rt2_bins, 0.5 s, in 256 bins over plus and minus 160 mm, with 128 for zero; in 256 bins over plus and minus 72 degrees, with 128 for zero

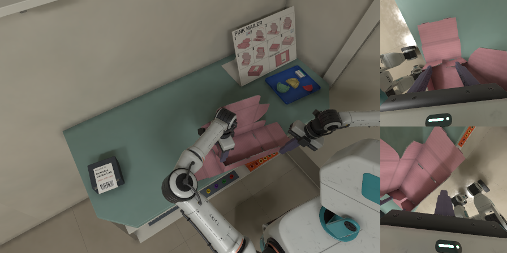R 381 -148 934, 14 31 -94, -79 -54 -29, 0. L 492 108 928, 0 -1 -100, 100 -7 0, 77. Base. Camera 102 419 1902, 48 -21 -85, -40 -92 0

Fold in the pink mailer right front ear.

0 166 121 103 121 119 145 255 128 128 128 128 128 128 101 128 128 128
